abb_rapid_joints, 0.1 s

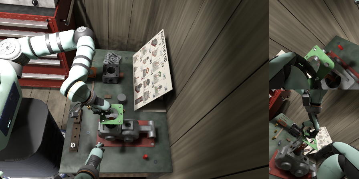R joints 59 41 8 112 136 -133 39, 475 -185 1081, 8 20 -98, 36 91 21, 50, tips 13 -3 105, 13 82 105, 5 36 62. L joints 105 41 -66 113 106 -121 134, 482 3 1031, 1 -1 -100, -100 -2 -1, 6, tips 15 -25 90, 15 -51 92, 5 -37 57. Torso joints 190. Base. Camera 512 -331 1797, 12 51 -85, 99 -2 13
T_ROB_R: MoveAbsJ [59.1,41.1,7.7,111.5,136.3,-133.2,38.5], vmax, fine, tool0;
T_ROB_R: g_MoveTo 49.6;
T_ROB_R: Set_thumb [12.9,-3.3,104.7];
T_ROB_R: Set_index [12.8,81.5,105.1];
T_ROB_R: Set_middle [5.4,36.3,62.3];
T_ROB_L: MoveAbsJ [104.7,41.2,-65.5,113.2,106.4,-120.8,133.7], vmax, fine, tool0;
T_ROB_L: g_MoveTo 6.5;
T_ROB_L: Set_thumb [14.7,-24.8,90.4];
T_ROB_L: Set_index [15.1,-51.0,91.8];
T_ROB_L: Set_middle [5.1,-36.8,57.0];
Set_torso [190.2];
Set_base [0.0,0.0,0.0];

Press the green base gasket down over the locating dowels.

T_ROB_R: g_MoveTo 49.3;
T_ROB_R: Set_thumb [12.8,-2.4,104.7];
T_ROB_R: Set_index [12.8,81.7,105.0];
T_ROB_R: Set_middle [5.4,36.3,62.4];
T_ROB_L: MoveAbsJ [104.6,41.4,-65.6,113.5,106.3,-120.8,133.8], vmax, fine, tool0;
T_ROB_L: g_MoveTo 0.0;
T_ROB_L: Set_thumb [15.2,-28.2,88.5];
T_ROB_L: Set_index [15.9,-46.4,89.7];
T_ROB_L: Set_middle [5.1,-36.8,57.2];
Set_base [-0.1,0.1,0.0];
